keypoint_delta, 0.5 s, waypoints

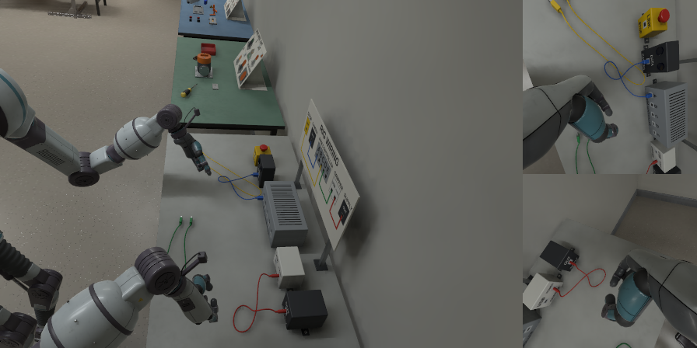R -18 916 516, 29 67 68, 36 58 -73, 8, tips 24 38 133, 26 79 136, 9 54 92. L -94 919 1055, 62 37 -69, -5 -86 -50, 10, tips 22 -36 153, 23 -80 155, 9 -54 93. Base. Camera 1885, 9 65 75, 99 -14 0

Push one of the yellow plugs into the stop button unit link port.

R500500500501502497498497503t500500500i501500500m500500500 L500500500500496498500504502t500500500i500500500m500500500 B500514538
